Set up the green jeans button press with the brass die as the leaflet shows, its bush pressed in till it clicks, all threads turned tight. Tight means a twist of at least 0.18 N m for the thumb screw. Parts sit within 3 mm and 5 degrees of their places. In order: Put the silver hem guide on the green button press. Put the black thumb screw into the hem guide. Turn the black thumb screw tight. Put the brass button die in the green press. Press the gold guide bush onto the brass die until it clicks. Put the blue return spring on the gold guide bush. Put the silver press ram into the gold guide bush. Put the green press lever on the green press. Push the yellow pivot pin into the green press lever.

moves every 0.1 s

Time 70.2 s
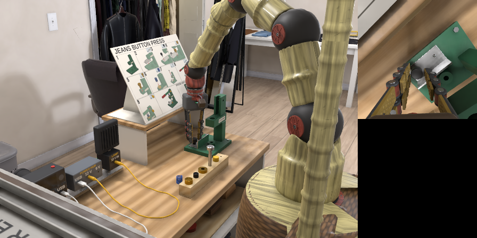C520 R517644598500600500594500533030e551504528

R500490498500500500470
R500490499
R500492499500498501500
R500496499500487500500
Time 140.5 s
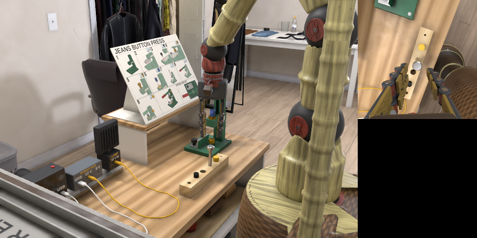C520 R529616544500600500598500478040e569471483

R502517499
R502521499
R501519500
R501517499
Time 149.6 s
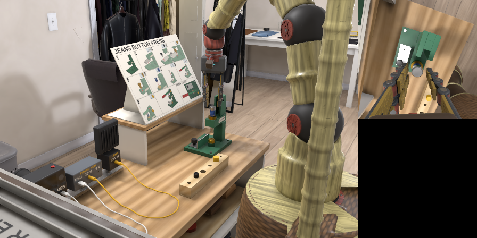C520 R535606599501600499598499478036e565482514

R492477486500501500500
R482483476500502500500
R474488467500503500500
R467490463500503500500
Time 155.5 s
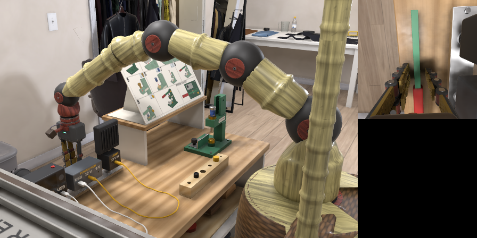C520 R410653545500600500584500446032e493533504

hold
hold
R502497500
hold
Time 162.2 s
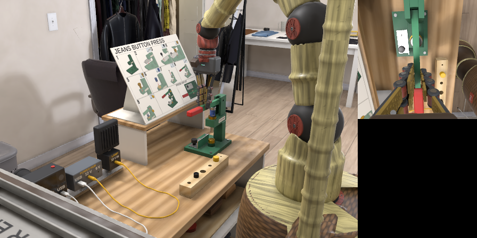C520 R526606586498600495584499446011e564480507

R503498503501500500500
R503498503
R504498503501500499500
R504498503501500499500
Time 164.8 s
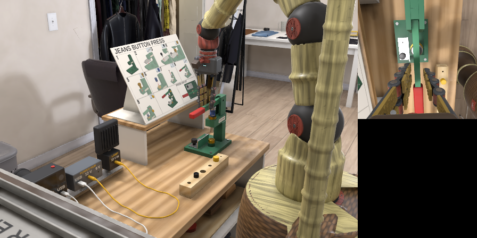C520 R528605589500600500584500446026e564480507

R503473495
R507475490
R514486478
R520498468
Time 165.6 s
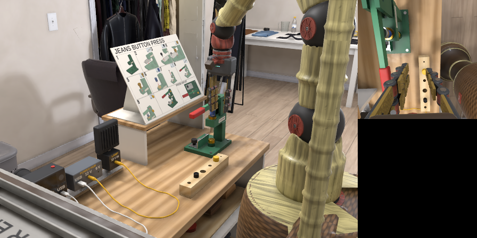C520 R539604568500600501584500446036e572473490

R501539467
R497541472
R493540477
R492536482
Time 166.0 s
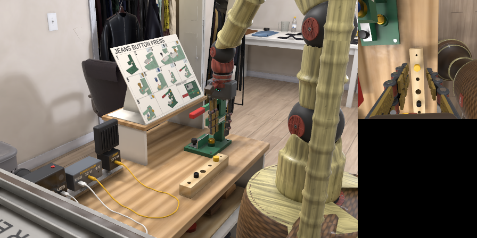C520 R538622556501600500584499446036e569476492

R493526488
R495516492
R498507496
hold
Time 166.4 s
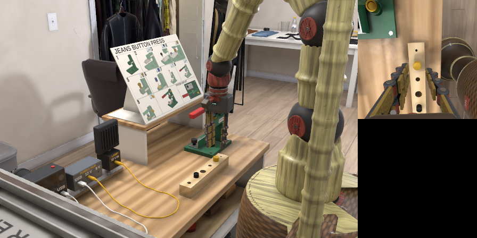C520 R535631553501600500584499446036e565479496

hold
hold
R500508499
R499517499
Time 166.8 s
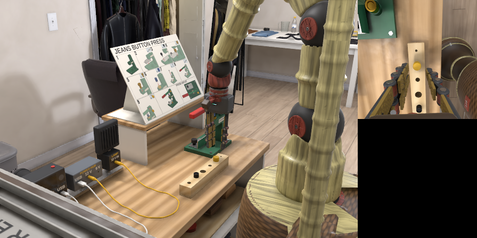C520 R536632553500600500584500446036e565479497

R500521499
R500519500
R501516499
R501513498
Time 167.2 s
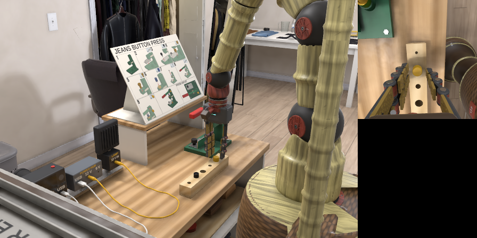C520 R535641553501600500584499446036e562484503

R501506499
R500501499
hold
R500498499500500501476
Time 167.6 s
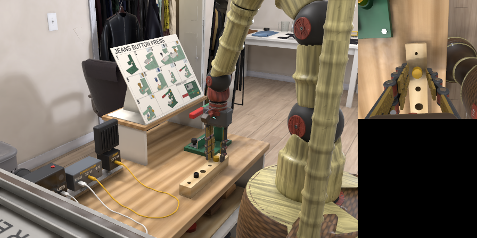C520 R535643553500600500584500446036e561485504

R501498499
hold
hold
hold
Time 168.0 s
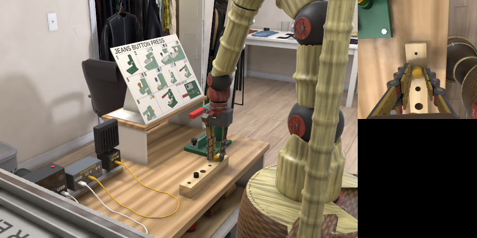C520 R535643553499600500584500446024e561485504

hold
hold
hold
hold
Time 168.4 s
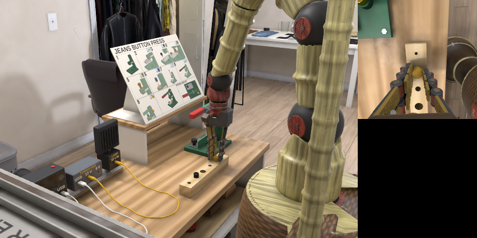C520 R535643553500600500584500446019e561485504

hold
R500487499
R500476499
R501467499
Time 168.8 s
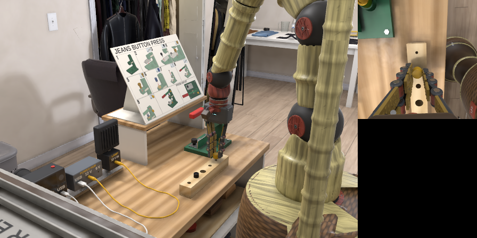C520 R535638553499600500584501446019e563482501

R503466500
R509468505
R518473512
R528479522500500500500
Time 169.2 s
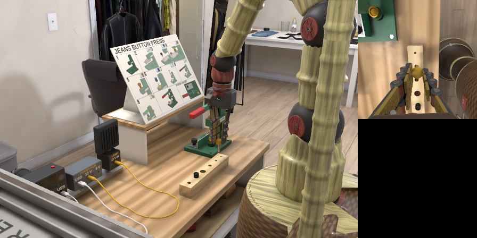C520 R539626555499600500584501446019e569477494

R533483529502500503500
R529488526507501510500
R522490520511501515500
R515492513512500515500
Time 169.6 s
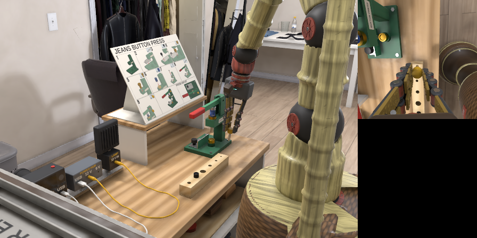C520 R550621567486599508583516446019e577475491

R510494509510500512500
R508496509508500511500
R508495510508500511500
R511494512510500515500
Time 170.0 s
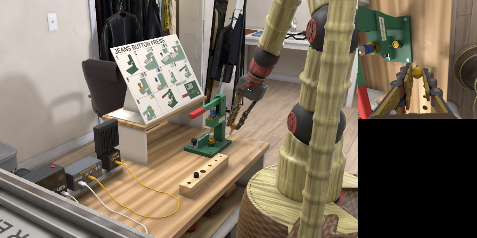C520 R554619571468593520578537450019e582477488

R514493514513500518500
R516491516515500521500
R516491518515501522500
R515491519515501522500
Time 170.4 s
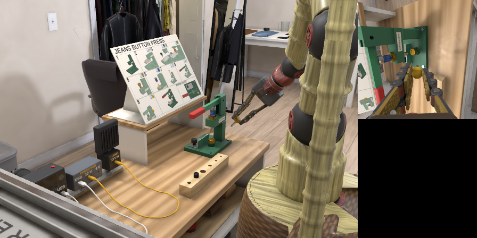C520 R560616578443574536562567459019e589485486

R514492520515500521500
R513492520515500522500
R512492520515500522500
R509491520515501522500
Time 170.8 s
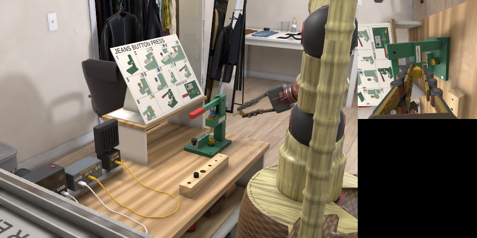C520 R565613587424545548537590476019e598497497

R505492520515501522500
R498494519515500522500
R491495518514500521500
R486496514510500515500
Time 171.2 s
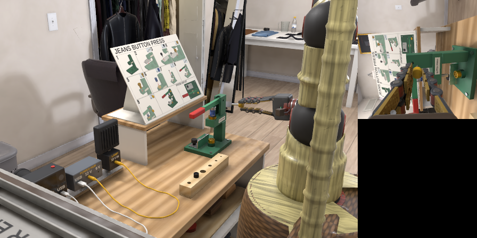C520 R565611597416509554508600495019e605513511

R485498509505500507500
R489498504
R495498499500500501500
hold
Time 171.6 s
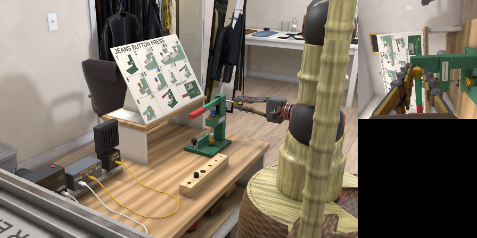C520 R561610600416501554501600500019e603517515

hold
hold
R498499499
R495499499
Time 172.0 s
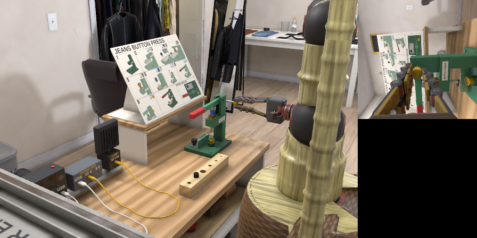C520 R561611600416501554501600499019e603518515

R494499499
R495498499
R495498500
R496498501
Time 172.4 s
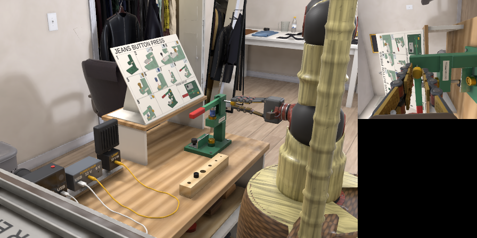C520 R559611600416501554501600499019e602518515

R496498502
R496499502
R495499502
R495499502
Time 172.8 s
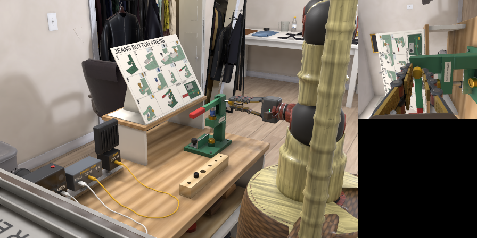C520 R557611602416501554500600500019e601518516

R496499502
R496499502
R495499502
R500498499500500500500
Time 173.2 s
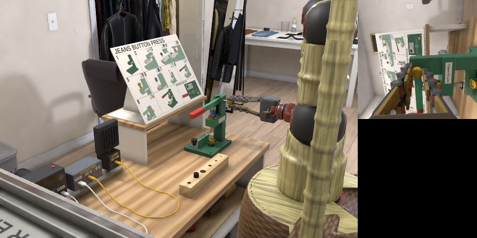C520 R555611603416501554500600500019e600518517

hold
R503499497
hold
hold
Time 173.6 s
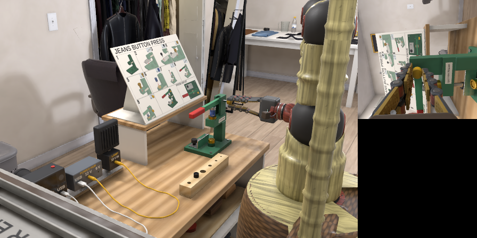C520 R555611602416500554500600500019e601519517

hold
hold
R502498498500500500500
hold
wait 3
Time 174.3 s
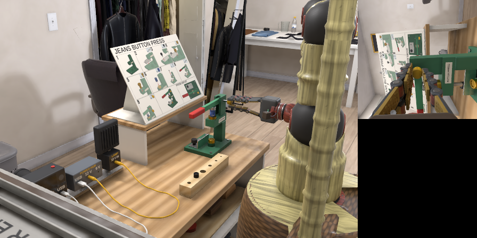C520 R556611602416500554500600500019e601519517

R500498498500501499500
hold
R499499500500501499500
R497499501
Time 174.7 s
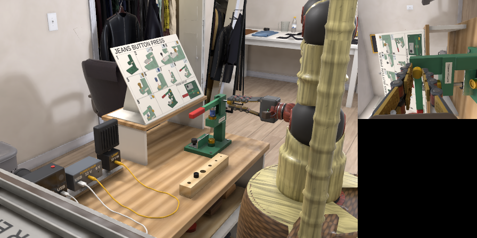C520 R556611602416501555501600500019e600518516

R496499502
R495499502
R495499502
R495499502
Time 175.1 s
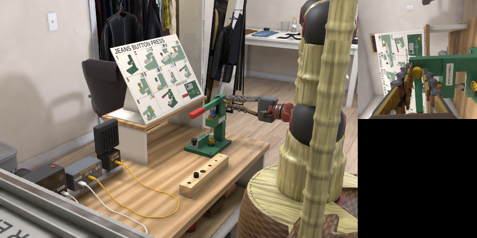C520 R554611603416501555501600500019e599518517

R496498502
R495499502
R495499502
R496499502
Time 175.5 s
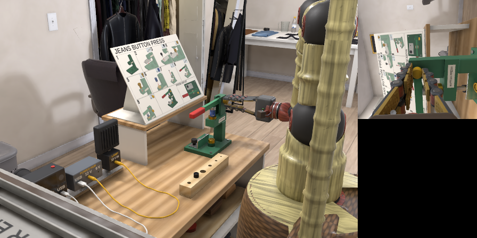C520 R552611605416500555500600500019e598519518

R496498502
R496498502
hold
R500499499500500500500
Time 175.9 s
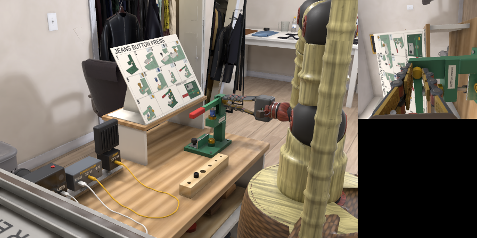C520 R551611605416500555500600500019e598519518

hold
hold
R499498499
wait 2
R500498499500500500500
hold
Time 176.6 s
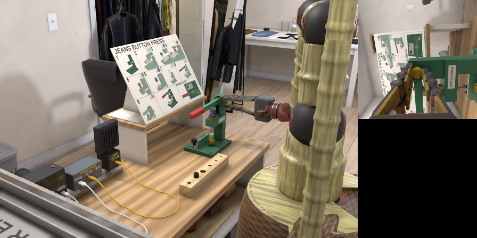C520 R551611605416500555500600500019e598519518

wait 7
R500498498500500500515
hold
hold
hold
hold
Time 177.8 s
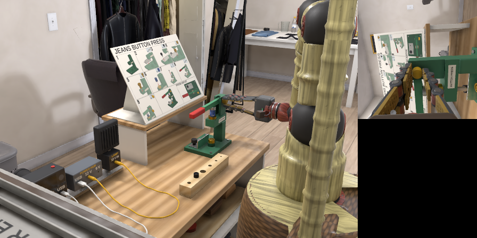C520 R551611605416500555500600499025e598519518

hold
R501498499
hold
R505498496
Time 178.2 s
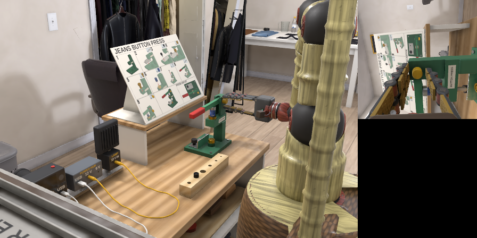C520 R551611605416500555500600500034e598519518

R513498490500500499500
R521498484
R528497480
R527498481
